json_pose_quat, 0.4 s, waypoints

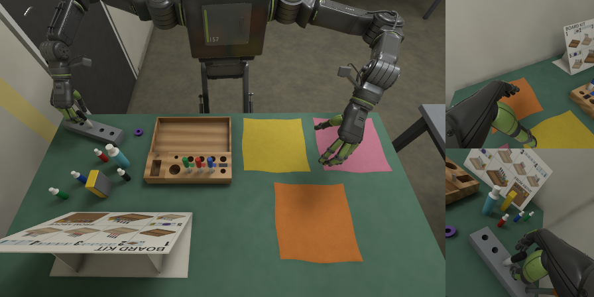R 292 -570 116, 2 0 -100, 100 -6 2, 36, tips 15 21 125, 24 72 125, 6 72 125, -10 40 66, -22 39 60. L 521 256 204, -5 -46 -89, -99 11 0, 96, tips 15 12 123, 21 -106 124, 4 -106 125, -13 -107 122, -28 -104 102. Base. Camera 858 -33 760, -51 0 -86, 4 100 -2
{"right": {"position": [0.292, -0.570, 0.116], "rotation": [0.007, 0.729, 0.684, 0.009], "gripper": 0.036, "thumb": [0.015, 0.021, 0.125], "index": [0.024, 0.072, 0.125], "middle": [0.006, 0.072, 0.125], "ring": [-0.010, 0.040, 0.066], "little": [-0.022, 0.039, 0.060]}, "left": {"position": [0.521, 0.256, 0.204], "rotation": [0.176, 0.646, -0.726, 0.159], "gripper": 0.096, "thumb": [0.015, 0.012, 0.123], "index": [0.021, -0.106, 0.124], "middle": [0.004, -0.106, 0.125], "ring": [-0.013, -0.107, 0.122], "little": [-0.028, -0.104, 0.102]}, "base": [0.000, 0.000, 0.000]}

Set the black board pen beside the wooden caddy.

{"right": {"rotation": [0.011, 0.729, 0.685, 0.009], "gripper": 0.026, "thumb": [0.015, 0.027, 0.125], "index": [0.024, 0.067, 0.125], "middle": [0.006, 0.067, 0.125], "ring": [-0.010, 0.041, 0.065], "little": [-0.021, 0.039, 0.060]}, "left": {"position": [0.522, 0.256, 0.204]}}
